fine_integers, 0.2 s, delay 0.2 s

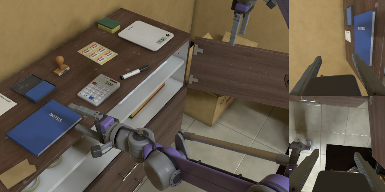R 370 -549 1031, 0 0 -100, 0 -100 0, 80. L 610 31 955, 98 0 -18, -18 0 -98, 70. Camera 74 485 1681, 40 -61 -68, -82 -57 3
36964,-54938,103094,31415,-14,-3,8000,61015,3099,95482,-13416,13339,-11179,7000

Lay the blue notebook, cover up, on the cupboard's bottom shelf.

37112,-54966,99058,31416,-13,-1,8000,61080,3093,91295,-13424,13335,-11179,7000
